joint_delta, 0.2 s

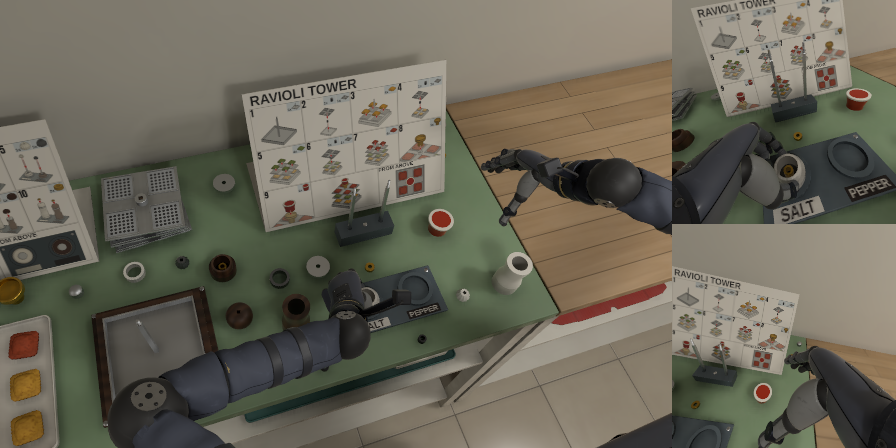R joints 102 70 -96 115 71 -56 75, 560 -261 223, 11 41 -91, 97 -26 0, 96, tips 15 -12 123, 21 106 124, 4 106 125, -13 107 122, -28 104 102. L joints 82 32 -108 114 28 -54 118, 512 -5 41, 3 -45 -89, -100 -4 -1, 23, tips 15 -21 124, 15 -72 125, 6 -45 63, -10 -43 56, -22 -42 50. Torso joints 708. Base. Camera 158 266 1015, 46 -24 -85, -35 -93 7

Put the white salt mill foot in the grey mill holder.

Rt500500500i500500500m500500500r500500500l500500500 L500500500500500500500486t501500500i500501500m500500500r500500500l500500500
